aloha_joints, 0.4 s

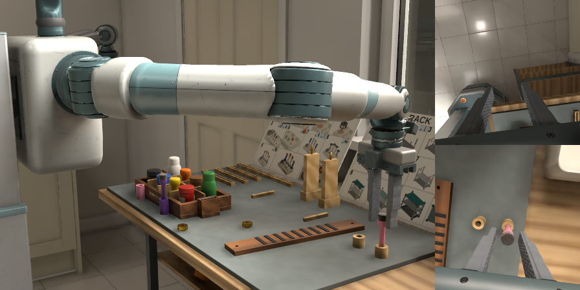R joints 94 64 -103 87 -87 81 -154, 610 -507 100, 0 0 -100, -5 -100 0, 43. L joints 111 93 -96 122 -83 103 -59, 385 530 225, 0 0 -100, 100 0 0, 54. Torso joints 680. Base. Camera -323 -1366 541, 50 84 -22, 86 -52 -1
[1.930, 1.617, -1.674, 2.137, -1.447, 1.791, -1.038, 0.42, 1.647, 1.109, -1.804, 1.522, -1.527, 1.407, -2.691, 0.33, 0.680, 0.000, 0.000, 0.000]

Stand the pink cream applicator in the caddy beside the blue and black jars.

[1.929, 1.618, -1.675, 2.138, -1.448, 1.790, -1.038, 0.42, 1.625, 1.106, -1.811, 1.518, -1.535, 1.379, -2.690, 0.33, 0.680, 0.000, 0.000, 0.000]
